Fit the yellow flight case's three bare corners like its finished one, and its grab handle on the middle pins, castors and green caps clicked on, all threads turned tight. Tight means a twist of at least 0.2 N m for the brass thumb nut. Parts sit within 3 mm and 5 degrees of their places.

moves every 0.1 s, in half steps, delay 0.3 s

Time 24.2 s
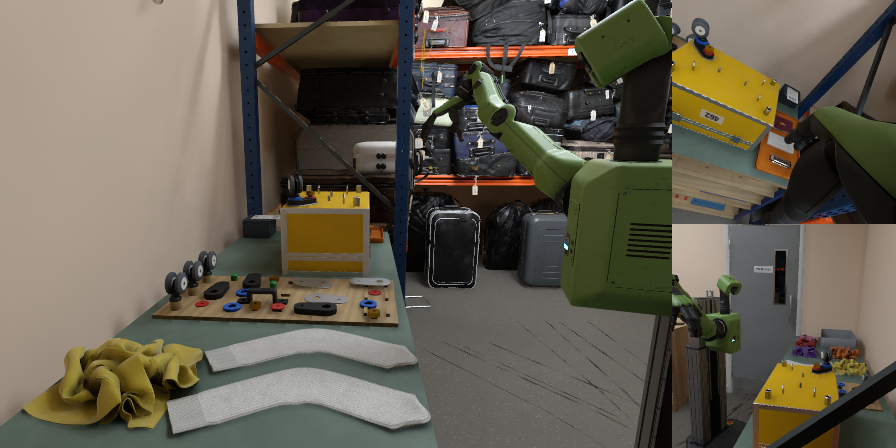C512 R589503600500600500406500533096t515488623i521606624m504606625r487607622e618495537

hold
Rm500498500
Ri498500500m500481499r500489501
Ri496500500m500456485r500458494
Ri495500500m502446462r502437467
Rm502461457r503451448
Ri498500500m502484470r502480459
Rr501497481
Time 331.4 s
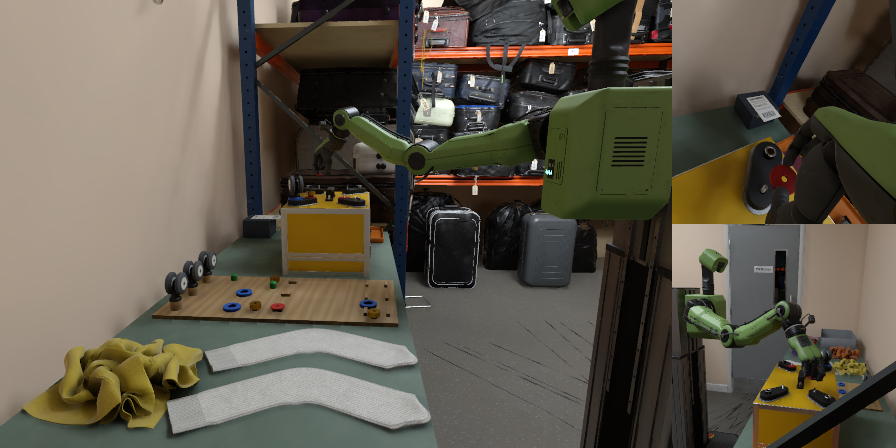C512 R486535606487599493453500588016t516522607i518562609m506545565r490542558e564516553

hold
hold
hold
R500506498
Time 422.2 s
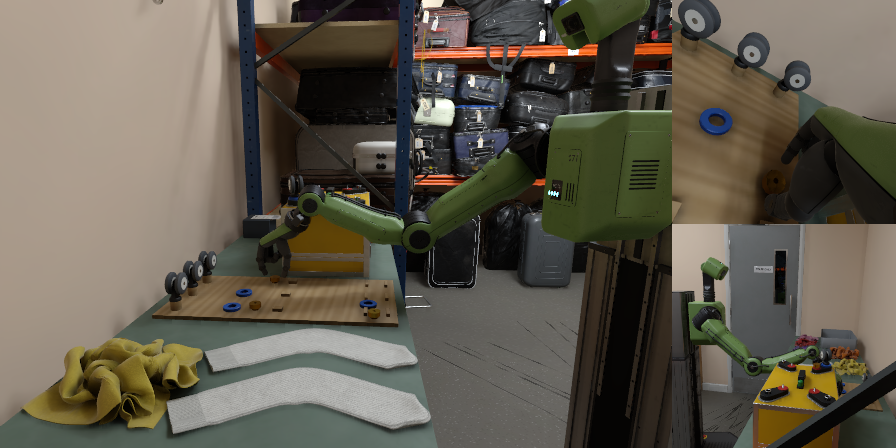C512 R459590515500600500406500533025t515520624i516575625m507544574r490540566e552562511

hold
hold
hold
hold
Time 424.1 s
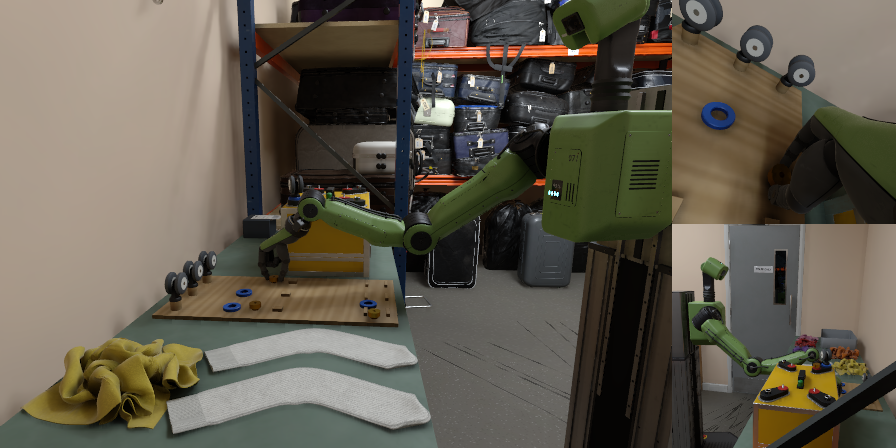C512 R459593515500600500406500533010t515531624i515567625m507544572r490540565e553563511

R500492498m500500497
R500478500m500500497r500500497
R500458500
R500448500t502520493m500500497r500501497
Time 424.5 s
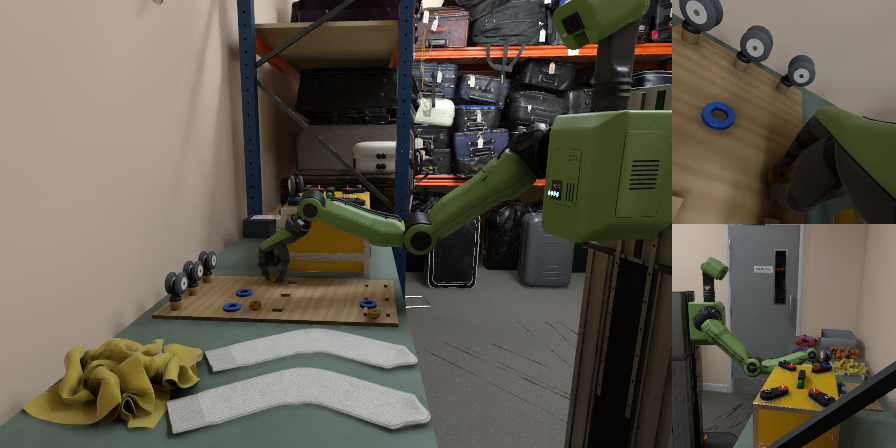C512 R459592515500600500406500533009t515531624i515566625m507544568r490540561e553563510

R500456500500500500500
R500472500m500500497r500501498
R500488500
hold
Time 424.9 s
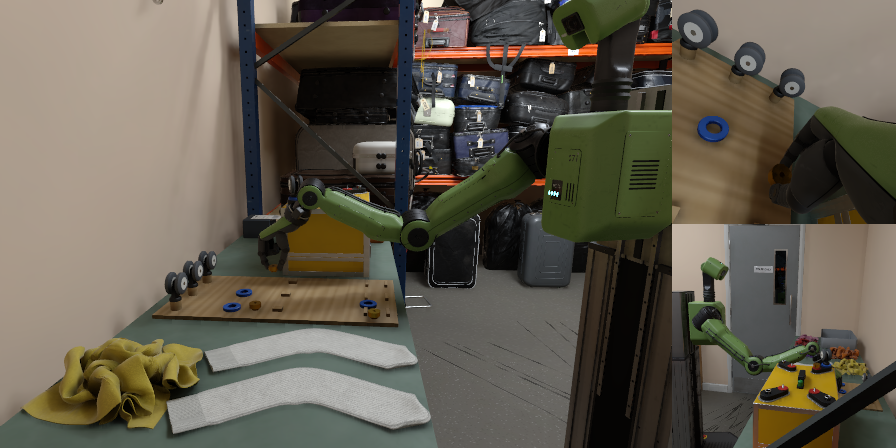C512 R459584515500600500406500534009t515531624i515566625m507544565r490541558e552561511

Rm500501499r500501499
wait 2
R500486500
R500468500
R500438500
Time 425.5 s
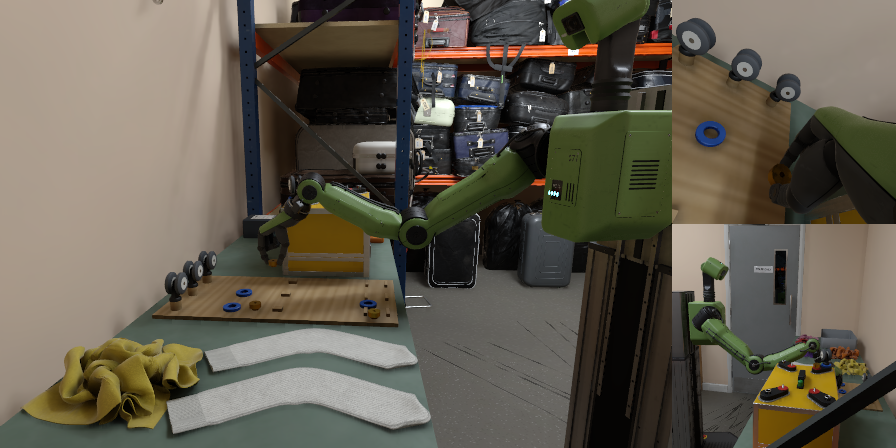C512 R459581515500600500406500534009t515531624i515566625m507545562r490543556e551559511

R500416498
R500400500
R500394500
R502394500498500500500
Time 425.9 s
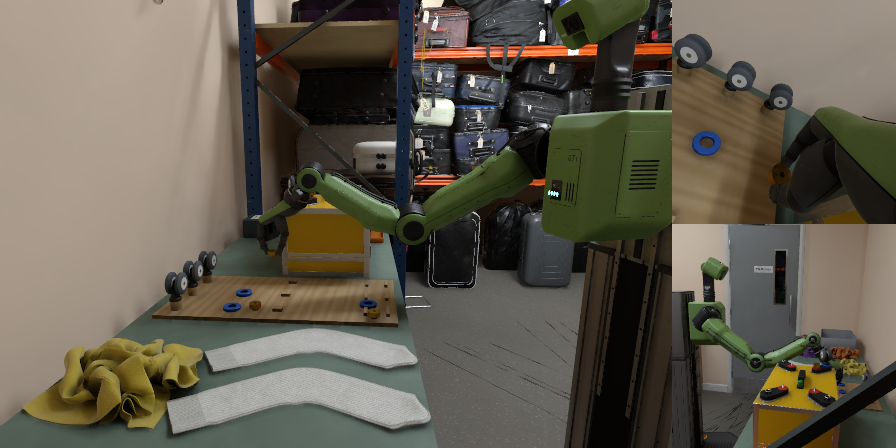C512 R458572515500600500406500534009t515531624i515566625m507545562r490543556e549556511

R502394500498498500500
R500394500498498502500
R500394500496498501500
R500394500496498501500
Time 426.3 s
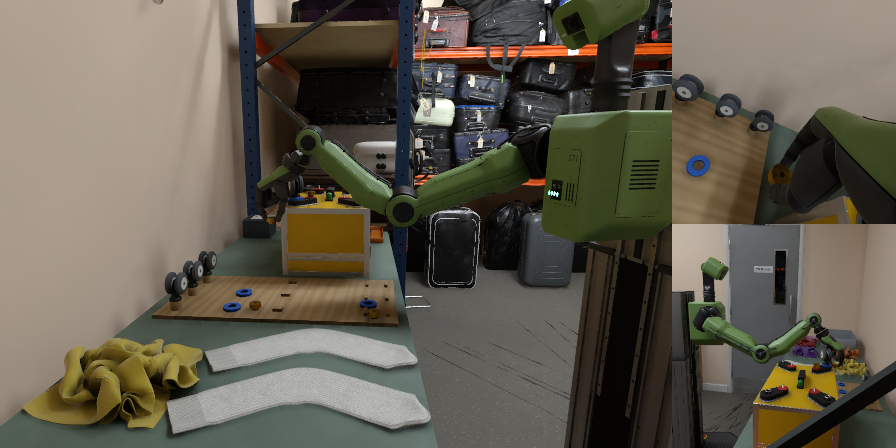C512 R459546515500600499406500533009t515531624i515566625m507545562r490543556e541541510

R500396502496496501500
R501404508496498501500
R501416518496500501500
R502452543496508501500
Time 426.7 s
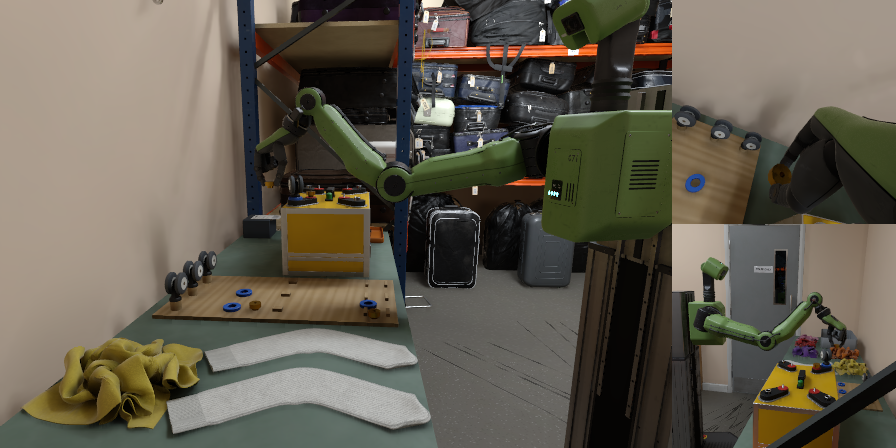C512 R458526515499600496405500532009t515531624i515566625m507545562r490543556e537529510

R502486569498514500500
R503514589498518498500
R508524598500522498500
R514528601500524500500
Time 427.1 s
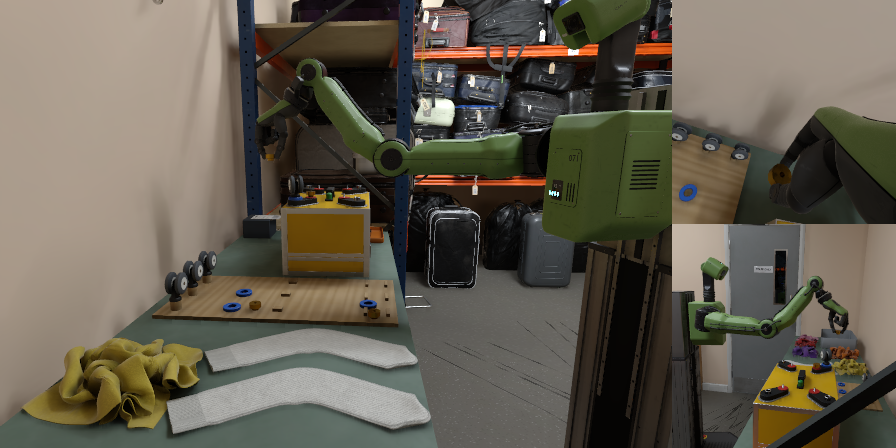C512 R459512522498600493406501535009t515531624i515566625m507545562r490543556e535514511

R518528600502524500500
R522528600502522498500
R524526600502522498500
R528522597502522498500
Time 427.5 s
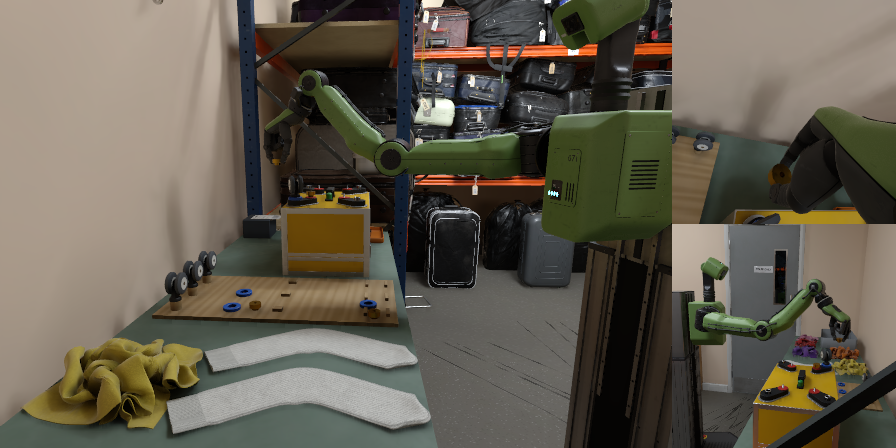C512 R461517543498600493413502549009t515531624i515566625m507545562r490543556e538515522

R532522598502522498500
R537520596502522498500
R541518595502522500500
R543518595504522501500
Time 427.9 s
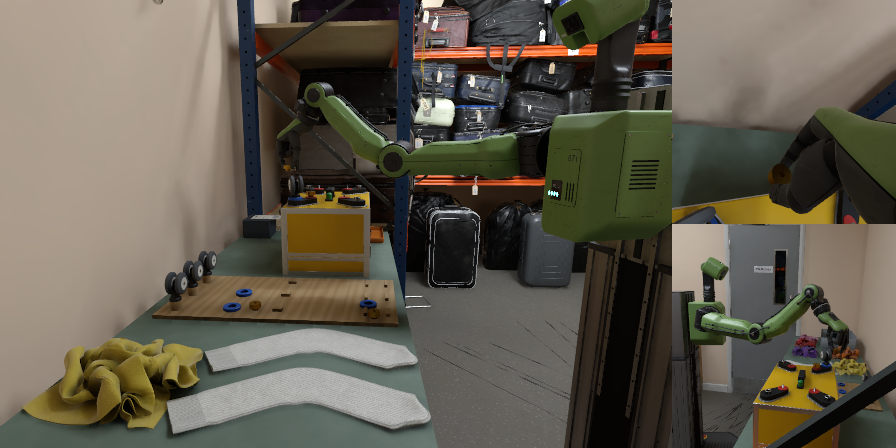C512 R466522565498600494422502563009t515531624i515566625m507545562r490543556e542516532

R545516593504522501500
R550512590504522501500t502519494i503480493r500501500
R551512584504522499500
R541518567504516499500
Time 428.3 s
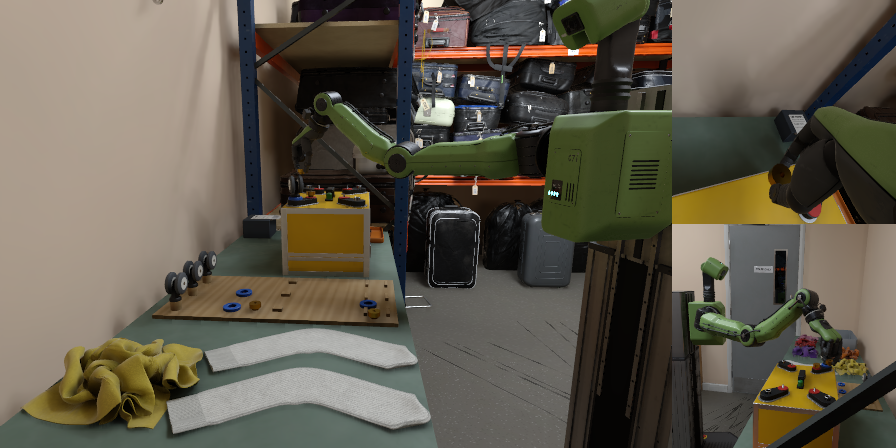C512 R476527589498600497436501577009t515531624i515566625m507545562r490543556e549517545

R530522547502512498500
R517518523502508498500
R507514507502504498500
hold
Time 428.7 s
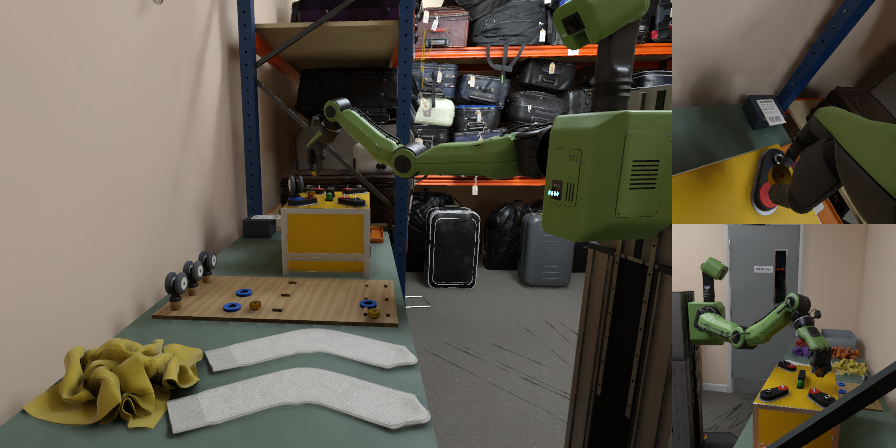C512 R484530603498600499445500584010t515531624i515566625m507545562r490543556e554518551

hold
hold
R500500498
hold
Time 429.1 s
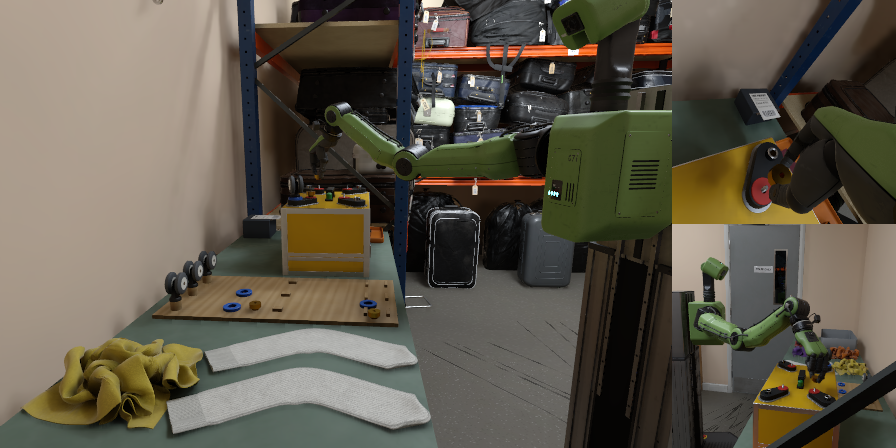C512 R486532605499600500448500585010t515531624i515566625m507545562r490543556e555520552

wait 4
R500500498
hold
hold
R500498498
hold
hold
R502504498
R502508498498502498500
R502514498498506498500
R502520498500510500500
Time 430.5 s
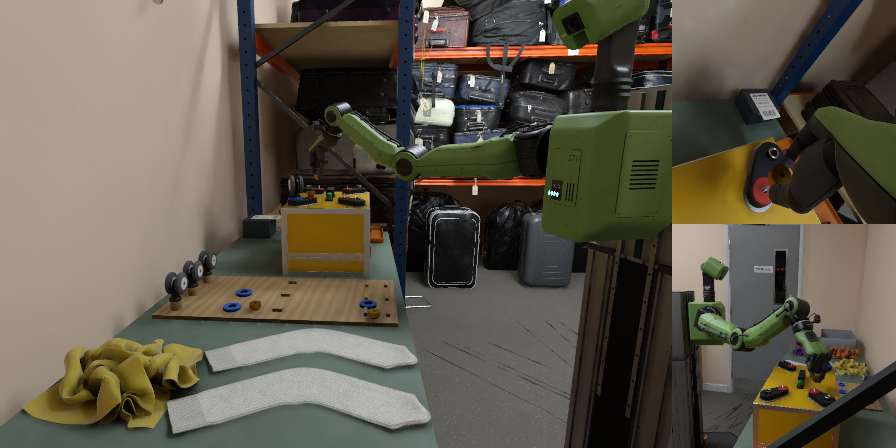C512 R486532605499600500448500585010t515531624i515566625m507545562r490543556e555520552

R503522496500508500500
R502518498500506500500
R500512498
hold
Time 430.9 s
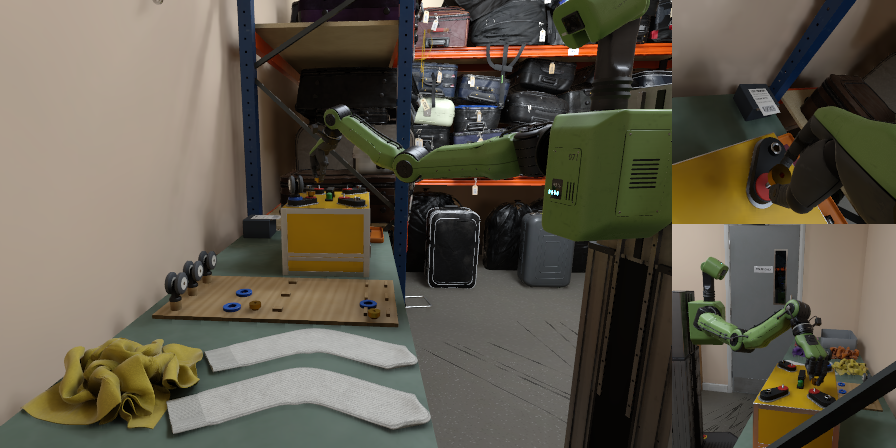C512 R486536604500600500452500587010t515531624i515566625m507545562r490543556e556522552

R500502498
hold
hold
hold
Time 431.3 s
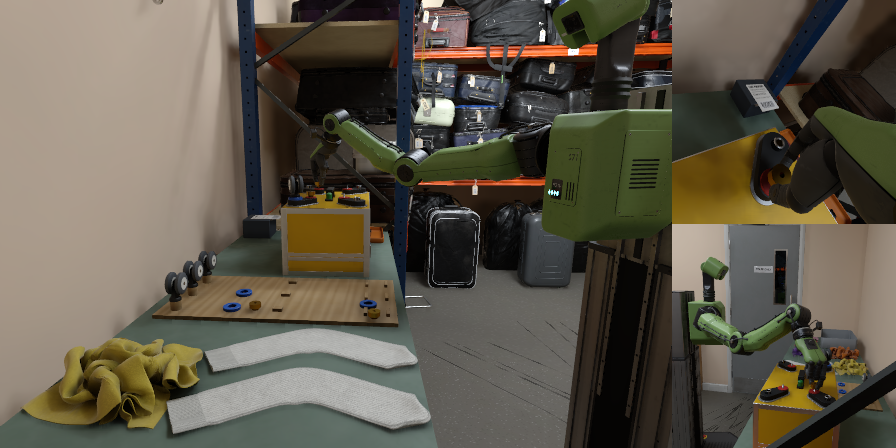C512 R486538604500600500454500589010t515531624i515566625m507545562r490543556e556524552

hold
R500502498
R502504498500502500500
R502504498
R500502498
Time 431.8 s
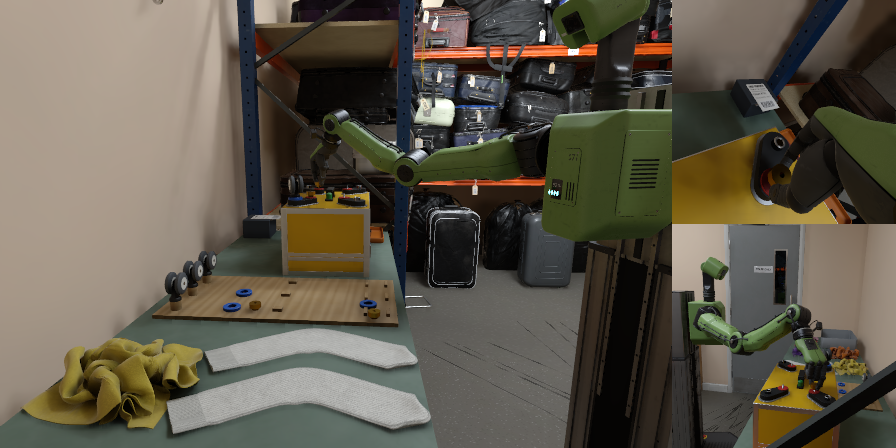C512 R486539604500600500454501589010t515531624i515566625m507545562r490543556e556524552

hold
R500502498
hold
hold
hold
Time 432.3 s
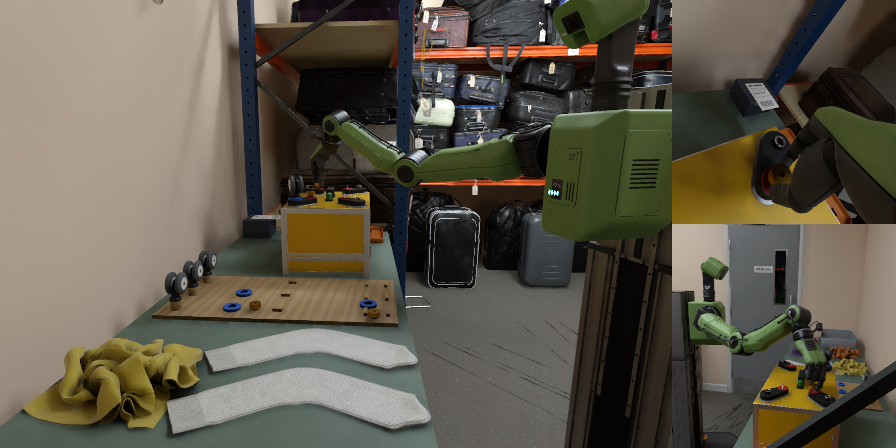C512 R486539604500600500455500589010t515531624i515567625m507545562r490543556e556524552

Rt502509497i502490497
Rt500501500i500499500
Rt500498500i500501500
R500502500t500498500i500502500
hold
Rt500499500
R494498497500500502500
R483496491499496504500i500498500
R482496485499496504500i500497500
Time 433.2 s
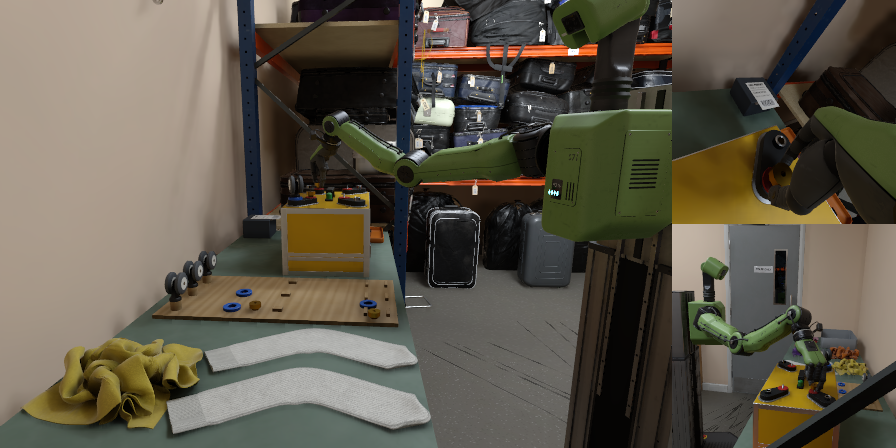C512 R486540604501600500455501589013t515529624i515570625m507545562r490543556e556524552

R497498479500500500500t500497500i500498500m500499502r500499501
R510500485500504498500i500500501m500499506r500498505
R516500498500504498500i500499500r500499505
R521500505503504496500m500500505r500499504
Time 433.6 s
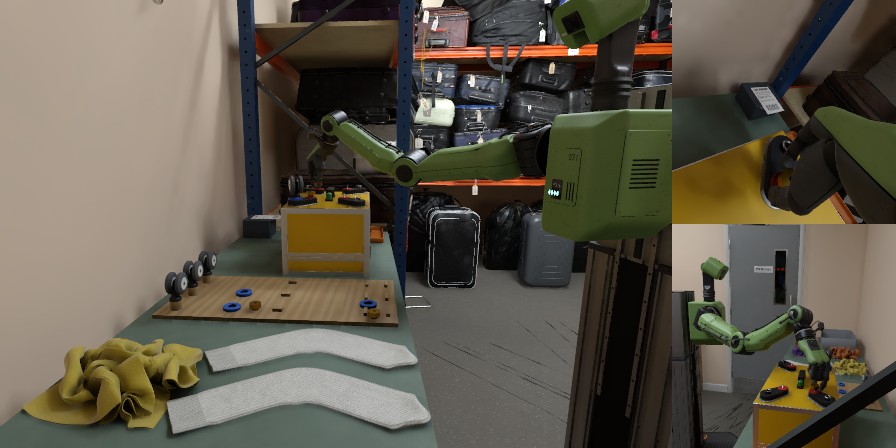C512 R484539602499600499453500588013t515528624i515568625m507545562r490543556e555524551

R527500508503506496500i500494499
R533500509501508494500i500491498
R535498507501508494500i500488498
R516496512500502498500i501488498
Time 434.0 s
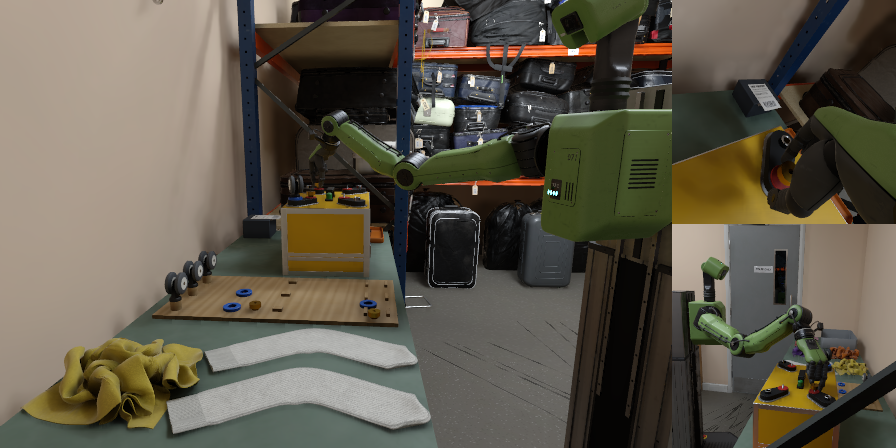C512 R486539601501600501456499590019t515526624i515575626m507544569r490542561e556526551

R486498530497494504500i501491498
R471502532495490507500i500499500
R476502513497492506500i499504501m499500502r500499502
R480498495499494506500i500505501r500499503
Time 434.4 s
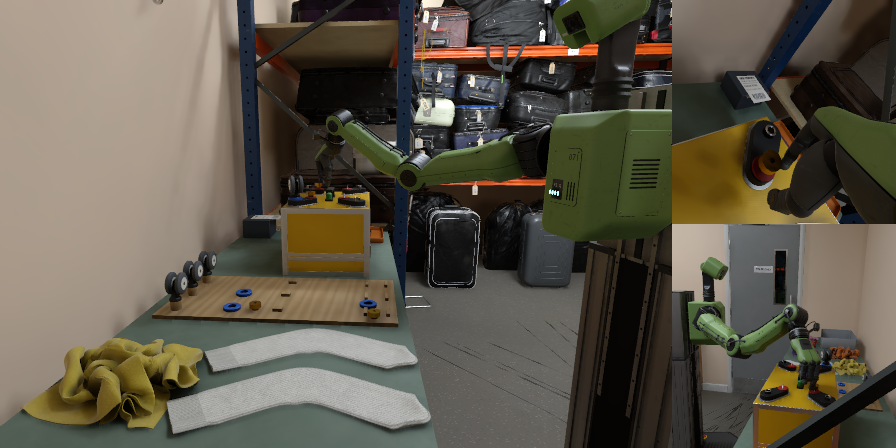C512 R490539605503600501458500591014t515526624i515565624m507544570r490541562e558527553

R477498491499494506500
R473502492499494506500t504504500m500500501
R469502493497494508500t506507500
R482500485499498504500t506510499
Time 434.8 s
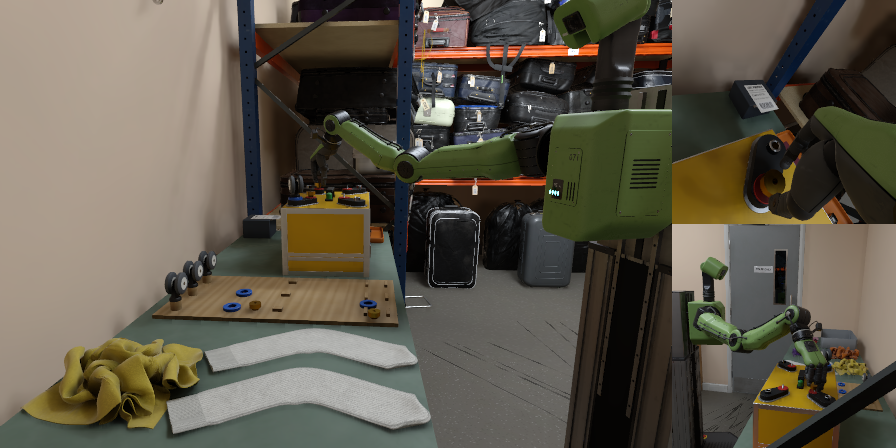C512 R486539607499600498453501588020t511521624i515568625m506544572r490540564e556521552

R513500467503506494500t504510499
R529500466505510493500t500503499
R528500486503508494500t499498500m500500501r500500501
R524500503501506496500t498497500
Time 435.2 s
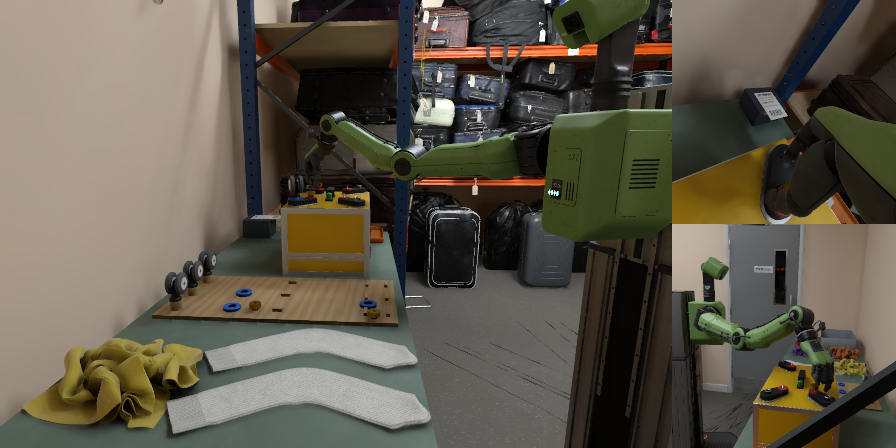C512 R481539604497600498451500587015t516526624i515568625m506544572r490540565e554520550

R527500510501506496500i499496500
R533500509501506494500m500500501
R535500507503508494500i499490499
R516498512500504498500i500488499
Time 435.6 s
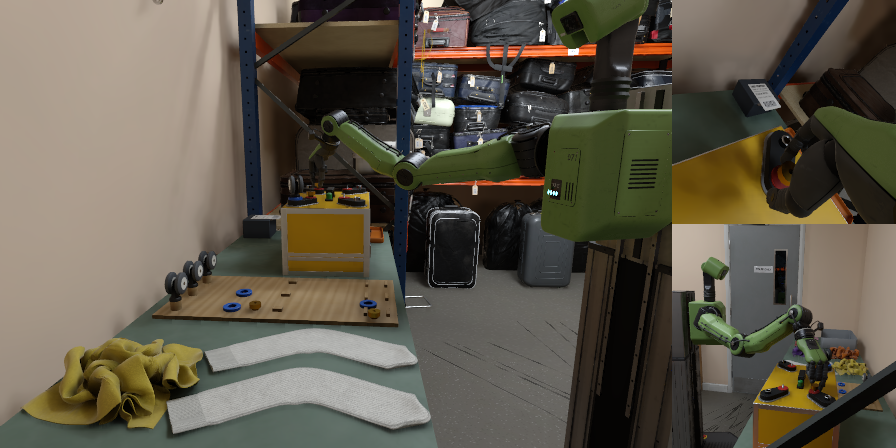C512 R486539602501600501456500590020t515525624i516576626m506544573r490540565e556526552

R486498530497494504500i500492499
R471502532495490507500i500499500
R474502512497492506500i500503500
R479498495499494506500
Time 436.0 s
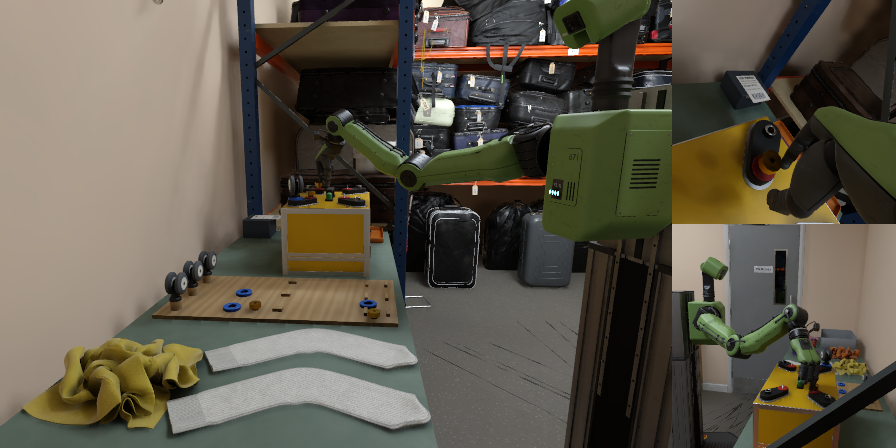C512 R490539606502600501457500591014t515525624i515565625m506544574r490540565e558525553

R477498491499494506500
R473502492497494506500t505504500
R471502494497494506500t506507500i500501500
R484500484500498502500t506510500
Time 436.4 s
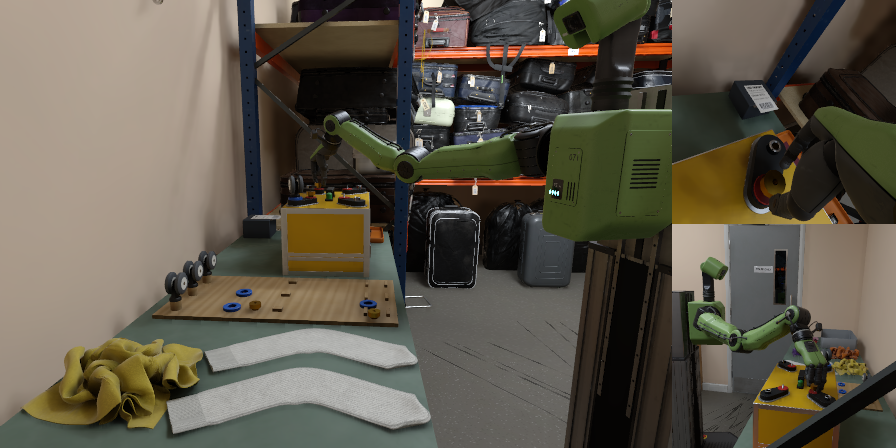C512 R485539607498600498453501588021t511519624i515568625m506544574r490540565e555521552

R511500467505506497500t504511499
R529500466505510493500t501503499
R528500486503508494500t499498500
R524500503501506496500t498497500
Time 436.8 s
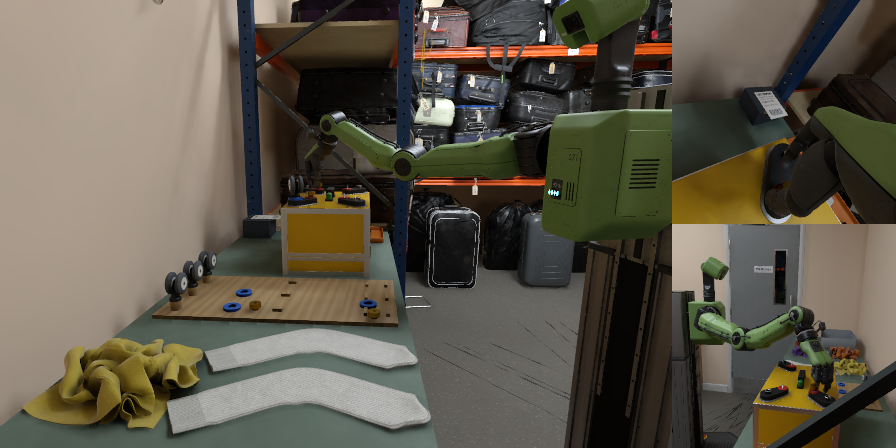C512 R482539603498600499452500588014t517527624i515569625m506544574r490540565e554523550

R527500510501506494500
R533500509501506494500i499493499
R535498507501508494500i499490499
R524498501503506496500i500488498
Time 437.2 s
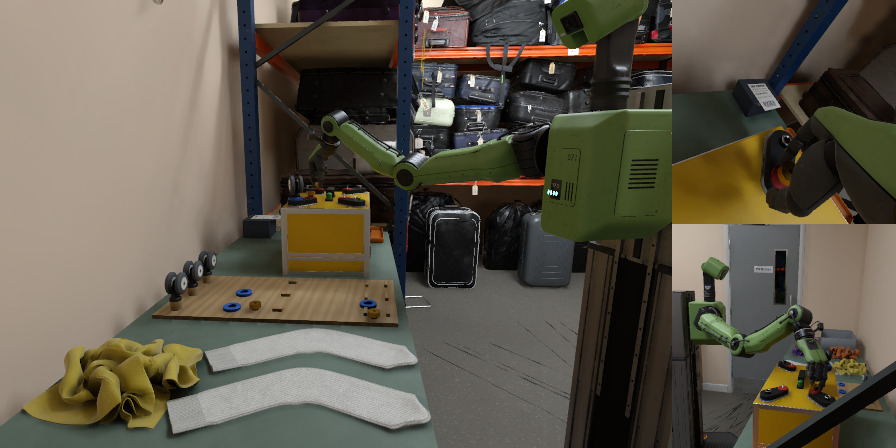C512 R486540601501600501456500590019t516526624i516575626m506544574r490540565e556526551

Ri500492499
R502502498i500499500
Ri500503501r500500501
hold
